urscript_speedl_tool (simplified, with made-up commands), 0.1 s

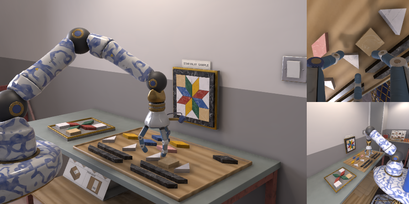R 6 438 1163, 0 100 0, -58 0 -81, 74, tips 0 -45 146, 39 22 147, -39 23 146. Base. Camera 491, -1 22 98, 100 2 0

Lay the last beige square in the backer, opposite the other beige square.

speedl(in_tool([0.150, 0.001, 0.025, 0.01, -0.02, 0.61]), a=5)
rq_move(122)
set_thumb([0.000, 0.000, 0.000])
set_index([0.000, 0.000, 0.000])
set_middle([0.000, 0.000, 0.000])
set_base([0.000, 0.000, 0.00])
